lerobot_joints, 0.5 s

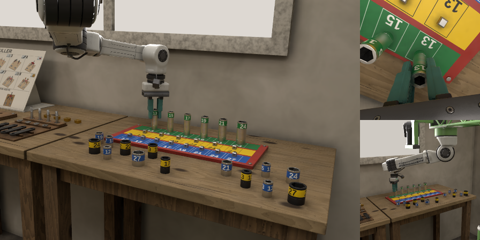R joints -47 77 93 66 -79 -82 -61, 897 104 55, -1 0 -100, -66 76 0, 23. Torso joints 481. Base. Camera -248 -522 356, 88 40 -24, 42 -91 4
{"j1.pos": -47.4, "j2.pos": 76.5, "j3.pos": 92.7, "j4.pos": 66.0, "j5.pos": -79.0, "j6.pos": -82.3, "j7.pos": -60.5, "grip.pos": 24, "t1.pos": 481.0, "forward.pos": 0.0, "left.pos": 0.0, "turn_left.pos": 0.0}

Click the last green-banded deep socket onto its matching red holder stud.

{"j1.pos": -47.3, "j2.pos": 76.3, "j3.pos": 92.6, "j4.pos": 65.6, "j5.pos": -78.9, "j6.pos": -82.3, "j7.pos": -60.3, "grip.pos": 40, "t1.pos": 481.9, "forward.pos": -0.1, "left.pos": 0.0, "turn_left.pos": 0.0}
